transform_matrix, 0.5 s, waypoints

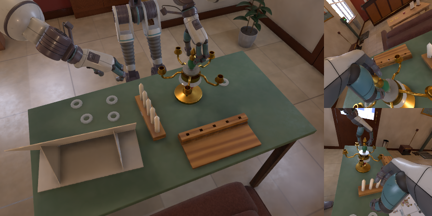R 534 -264 264, -29 17 -94, 50 87 0, 53, tips 22 21 153, 34 94 155, 9 95 155. L 526 106 249, 0 0 -100, -95 -31 0, 38, tips 21 -29 154, 33 -87 155, 9 -87 154. Base. Camera 1267 -291 941, -58 20 -79, 32 95 0
right matrix: -0.818 0.497 -0.288 0.534 0.468 0.868 0.169 -0.264 0.334 0.004 -0.943 0.264; gripper: 0.053; thumb: 0.022 0.021 0.153; index: 0.034 0.094 0.155; middle: 0.009 0.095 0.155
left matrix: 0.306 -0.952 0.000 0.526 -0.952 -0.306 0.002 0.106 -0.002 -0.001 -1.000 0.249; gripper: 0.038; thumb: 0.021 -0.029 0.154; index: 0.033 -0.087 0.155; middle: 0.009 -0.087 0.154
base: 0.000 0.000 0.000

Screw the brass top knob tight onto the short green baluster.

right matrix: -0.819 0.496 -0.287 0.534 0.468 0.868 0.166 -0.263 0.331 0.001 -0.943 0.264; gripper: 0.054; thumb: 0.022 0.020 0.153
left matrix: 0.303 -0.953 0.000 0.526 -0.953 -0.303 0.006 0.106 -0.005 -0.002 -1.000 0.250; gripper: 0.022; thumb: 0.021 -0.038 0.154; index: 0.033 -0.077 0.155; middle: 0.009 -0.079 0.155
